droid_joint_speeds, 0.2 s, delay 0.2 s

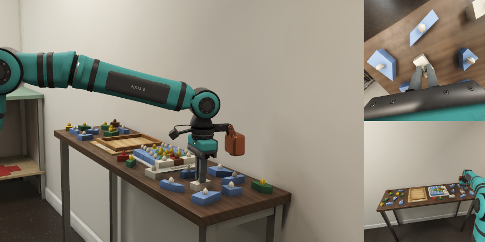R joints 11 16 88 0 76 -11, 801 -143 36, 0 0 -100, 0 100 0, 14. Camera 312 -1240 437, 35 92 -19, 93 -36 3

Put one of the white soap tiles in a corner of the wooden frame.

[-0.02, -0.02, -0.12, -0.04, 0.15, -0.01, 0.93]
